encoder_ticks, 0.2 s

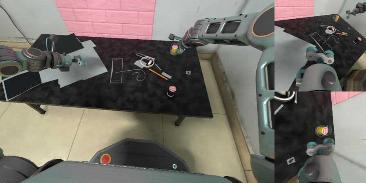R joints 117 6 21 72 17 -5 74, 780 -191 113, 63 5 -77, 77 6 63, 40. L joints 148 50 -2 117 -16 -6 104, 561 311 170, 61 -56 -55, -67 -74 2, 40. Torso joints 122. Camera 120 6 611, 55 5 -84, 9 -100 0
3376,2119,2290,2862,2240,1985,2894,40,3727,2613,2031,3378,1863,1983,3231,40,122

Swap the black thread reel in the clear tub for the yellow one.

3443,2163,2300,3038,2234,2168,2903,40,3727,2612,2031,3378,1863,1984,3231,40,123
